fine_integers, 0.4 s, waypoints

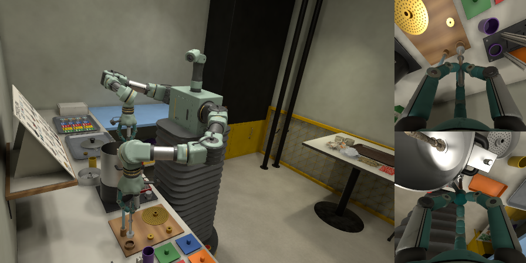R 391 -77 1035, 0 0 -100, -30 -95 0, 23, tips 0 -19 147, 17 10 147, -17 11 147. L 570 346 953, 0 0 -100, -2 100 0, 4, tips 0 11 146, 8 -4 146, -9 -5 146. Base. Camera 909 1035 1573, -63 -69 -35, -77 63 12
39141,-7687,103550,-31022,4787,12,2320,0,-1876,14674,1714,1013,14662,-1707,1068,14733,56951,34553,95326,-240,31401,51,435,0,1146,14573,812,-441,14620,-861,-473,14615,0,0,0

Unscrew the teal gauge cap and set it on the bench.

39126,-7667,103228,-29060,-11870,23,2368,0,-1939,14658,1634,882,14623,-1878,1171,14779,56944,34554,95350,-239,31404,51,0,-100,-147,13878,-584,360,13723,637,524,13617,-3,-9,0
